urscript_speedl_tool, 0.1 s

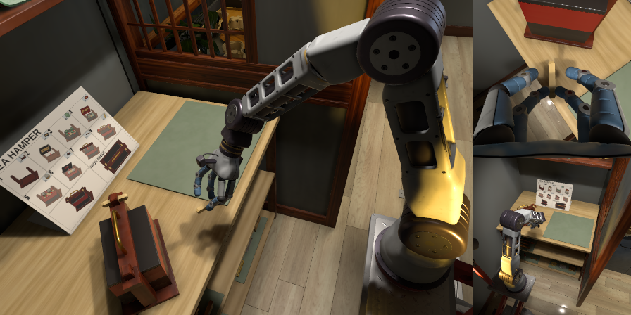R -143 698 515, -46 82 -33, -58 1 81, 42, tips 18 -29 147, 18 29 146, -18 12 147, -18 -12 147. Base. Camera 856, -7 72 69, 100 10 0

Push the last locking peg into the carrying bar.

speedl(in_tool([0.201, -0.116, 0.052, -0.16, -0.03, 0.23]), a=5)
rq_move(170)
set_thumb([0.000, 0.000, 0.000])
set_index([0.000, 0.000, 0.000])
set_middle([0.000, 0.000, 0.000])
set_ring([0.000, 0.000, 0.000])
set_base([0.000, 0.000, 0.00])
